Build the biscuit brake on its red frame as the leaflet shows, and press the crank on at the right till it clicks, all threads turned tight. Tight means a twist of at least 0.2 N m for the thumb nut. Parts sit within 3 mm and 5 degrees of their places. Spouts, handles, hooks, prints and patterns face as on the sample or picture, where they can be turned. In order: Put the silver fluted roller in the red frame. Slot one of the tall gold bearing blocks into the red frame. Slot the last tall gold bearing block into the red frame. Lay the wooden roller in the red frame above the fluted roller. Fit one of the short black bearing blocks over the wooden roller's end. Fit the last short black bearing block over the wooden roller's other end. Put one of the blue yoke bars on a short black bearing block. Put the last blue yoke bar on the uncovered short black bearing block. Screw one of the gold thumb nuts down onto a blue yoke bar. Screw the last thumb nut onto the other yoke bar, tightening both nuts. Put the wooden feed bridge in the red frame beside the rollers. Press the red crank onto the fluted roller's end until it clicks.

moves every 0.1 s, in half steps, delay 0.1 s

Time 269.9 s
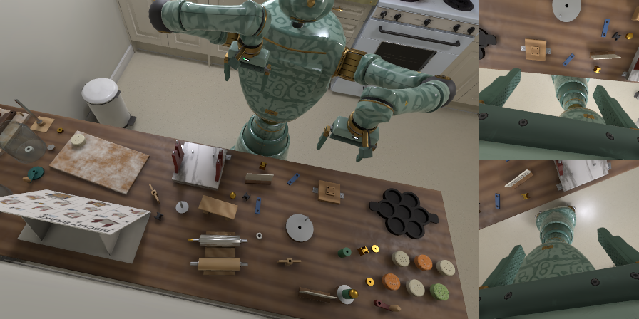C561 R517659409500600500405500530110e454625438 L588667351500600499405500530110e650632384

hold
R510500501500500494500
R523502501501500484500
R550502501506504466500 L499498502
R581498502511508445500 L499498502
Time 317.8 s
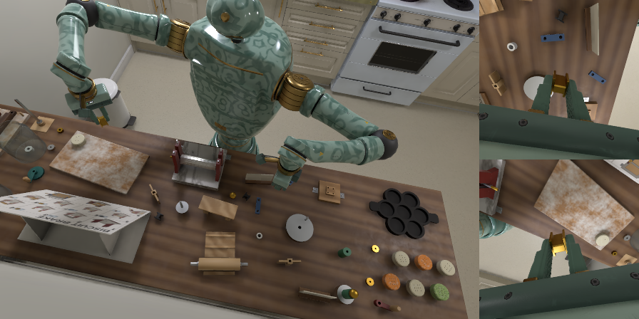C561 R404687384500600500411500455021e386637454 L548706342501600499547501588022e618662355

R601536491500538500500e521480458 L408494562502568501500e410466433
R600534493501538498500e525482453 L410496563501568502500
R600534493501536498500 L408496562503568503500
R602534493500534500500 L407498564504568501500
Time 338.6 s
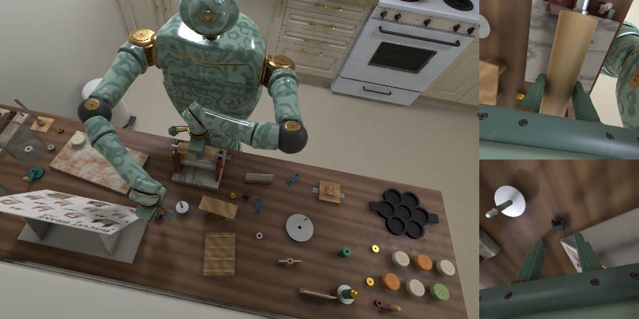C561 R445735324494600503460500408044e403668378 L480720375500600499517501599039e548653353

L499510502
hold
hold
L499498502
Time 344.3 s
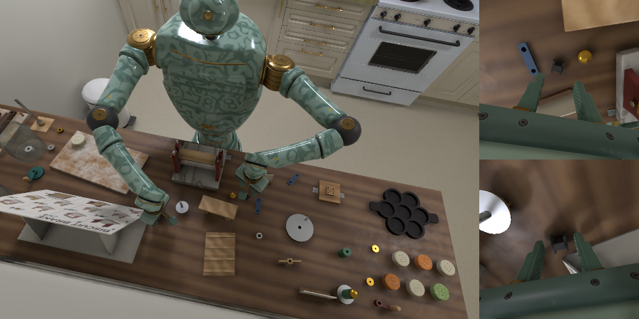C561 R444751324494600503460500409044e405677378 L527736346499600500421499561044e594662368

R500498500500500500460
R502498501500500500470
hold
R499500502
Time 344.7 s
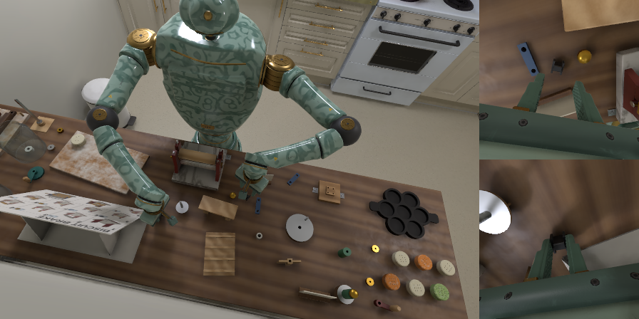C561 R444751324494600503459500409021e406677378 L527736346499600500421499561044e594662368

hold
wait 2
R500492500 L500510500
R500482500 L501524498499502498500
R500468500 L503540497
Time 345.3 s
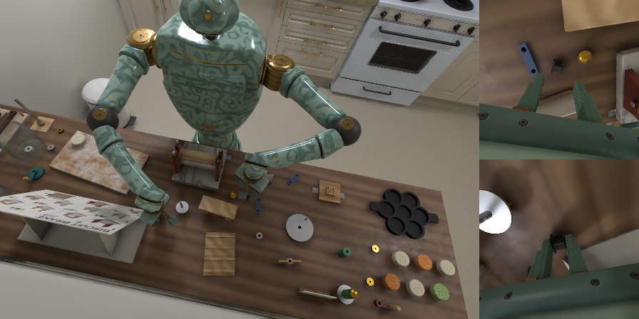C561 R444750324494600503460500409021e405676378 L527738346499600500421499561044e593663367

R499462502 L502552499498500499500
R501466502 L500550500
R502478501 L500542500
R500490500 L500530500
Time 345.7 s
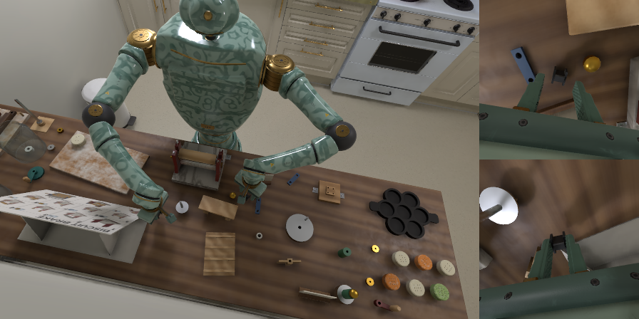C561 R444743324494600503460500409021e404672378 L527749346500600499421501561044e591669366

R500496500 L500518500
hold
L499500502
hold
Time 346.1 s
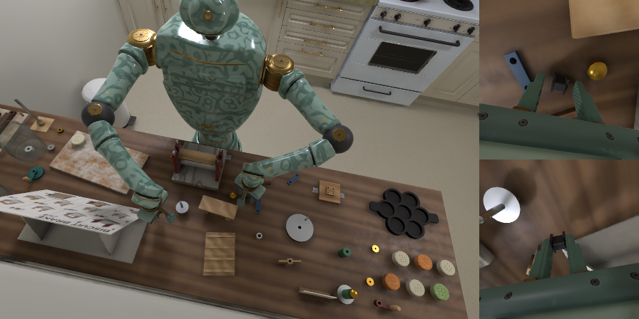C561 R444743324494600503460500409021e404672378 L527752345500600499421501561044e591670366

hold
L500500500500500500460
L500500500500500500460
L499498502500500500460
L501498502500500500490
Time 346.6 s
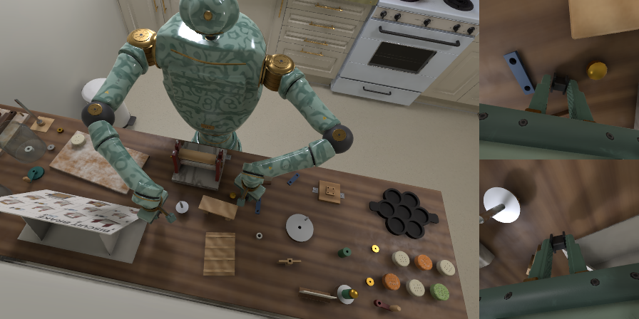C561 R444743324494600503460500409021e404672378 L527752345500600499421501561021e591670366

L502498501500500500490
L500500500500500500490
hold
hold
hold
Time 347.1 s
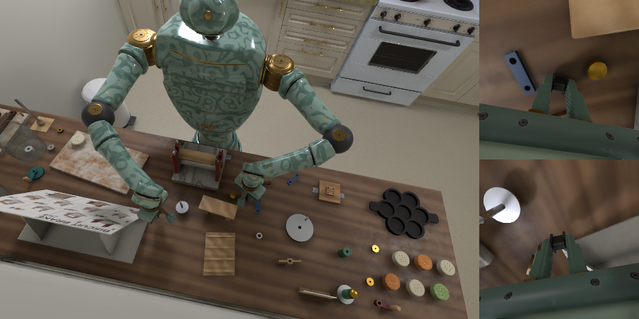C561 R444743324494600503460500409021e404672378 L527752345500600499421501561021e591670366

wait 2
L499490502
L499482502
L502470501
L502462501
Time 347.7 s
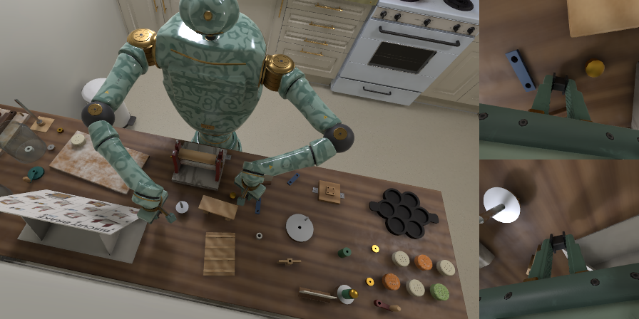C561 R444743324494600503460500409021e404672378 L527750346500600499421501561021e591669366

L499466502
L499478502
hold
L500496500
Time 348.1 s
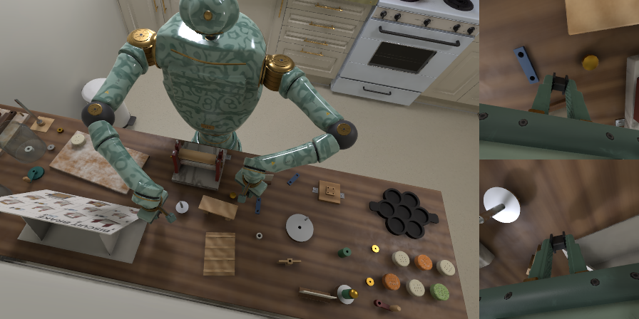C561 R444743324494600503460500409021e404672378 L527744346500600499421501561021e593666367

hold
hold
R499498502
R499490502e499492502 L499492502e501500502
R499476502e503486505 L499478502e502490507
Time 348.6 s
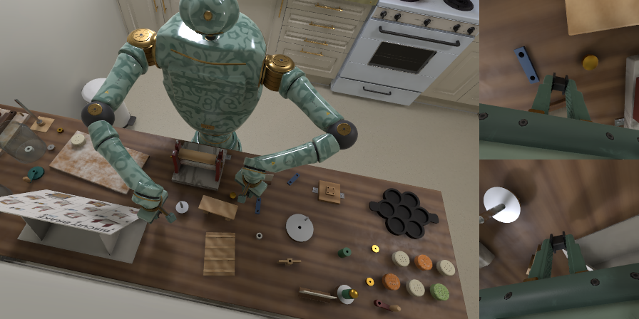C561 R444742324494600503460500409021e404672378 L527743345500600499421501561021e592666367

R501462502498500501500e505480510 L501464502498500499500e502474509
R501452502e507474511 L501452502e501464511
R501446502e507470511 L499444502e501460511
R500448500e508468509 L498448499e500458508
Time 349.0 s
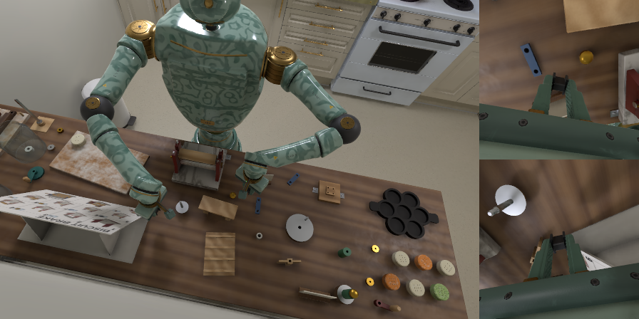C561 R444732324493600502460499409021e405666380 L527733346500600498421501561021e593658369

R500456500e508470507 L500458500e498462506
R499464502e508474507 L500464500e500468506
R499460502e508472507 L500460500e500466506
R500460500e510470507 L499460502e498464506
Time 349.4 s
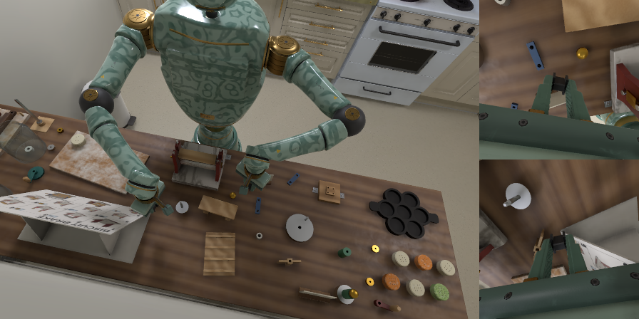C561 R444724324493600502460499409021e406661382 L527725345500600499421501561021e593652370

R499462502e510470507 L499460502e498464506
R501460502e510470507 L500460500e498464506
R502460501e512470508 L500458500e498462506
R500464500e515474507 L499464502e498466506
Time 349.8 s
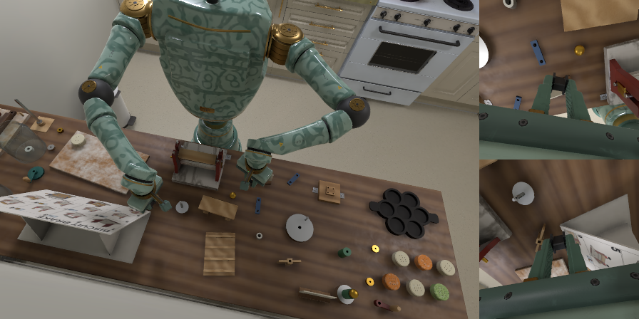C561 R445714324494600502460499409021e409652384 L527715345500600499421501561021e592642372

R499476502500500500500e513482506 L499476502e499476504
Re507498504 L500490500e500492500
hold
hold
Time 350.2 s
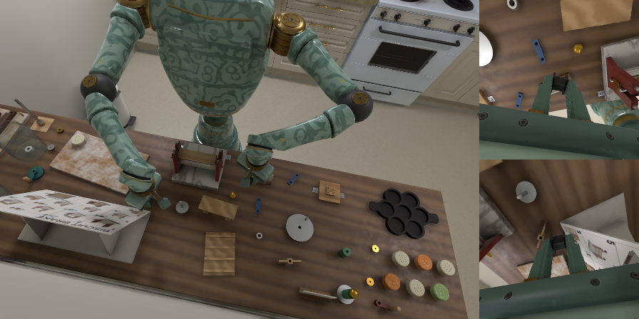C561 R444711324494600502459499409021e411650385 L527712346501600499421501561021e592639373

R501494498500500500500
R500496500
hold
B500502502
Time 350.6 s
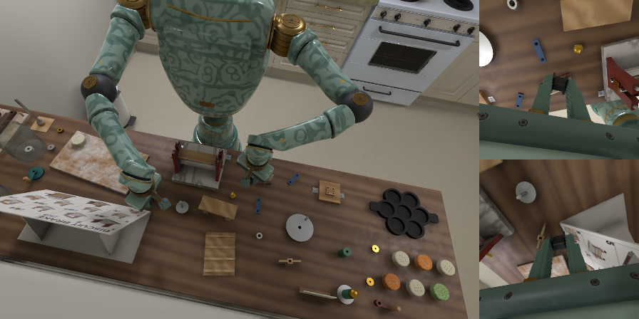C561 R444711324494600502460499409021e411651385 L527712345500600499421501561021e592639373

B501504503
B501504503
hold
L499498502
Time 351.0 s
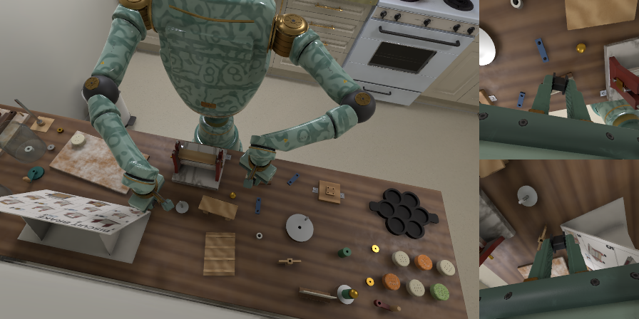C561 R447711323493600502460499408021e413651384 L530712345500600499421501561021e594639373

R497498503
hold
hold
R500494515500506500500 L496494507500498500500
